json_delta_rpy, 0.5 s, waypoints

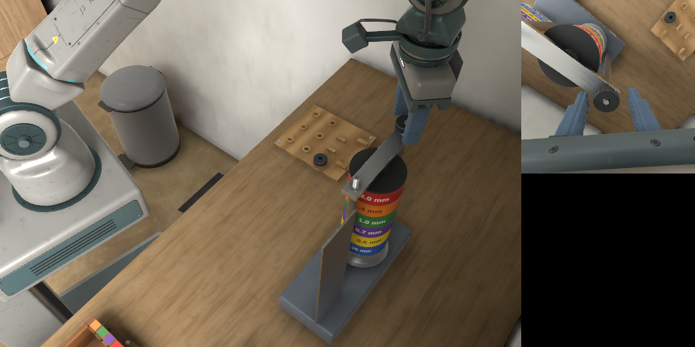R 485 -426 314, 0 0 -100, 56 83 0, 46. Base. Camera 58 -698 822, 33 51 -79, 80 -60 -5

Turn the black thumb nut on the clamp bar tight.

{"arm": {"position": {"x": -0.3, "y": -0.7, "z": 0.1}, "rotation": {"roll": 0.5, "pitch": 0.1, "yaw": 59.6}}, "base": {"forward": -0.2, "left": 0.0, "turn_left": 0.0}}
